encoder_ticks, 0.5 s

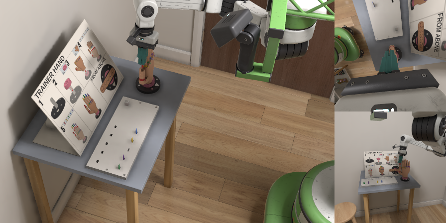R joints 64 68 -78 90 -104 96 -60, 809 -110 202, 2 18 -98, 99 -13 0, 1. Torso joints 459. Base. Camera 461 1322 1641, 11 -64 -76, -98 -20 3
2779,2818,1155,3076,868,3139,1369,1,459,0,0,2048

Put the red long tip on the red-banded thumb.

2781,2810,1147,3074,859,3129,1366,0,459,0,0,2048
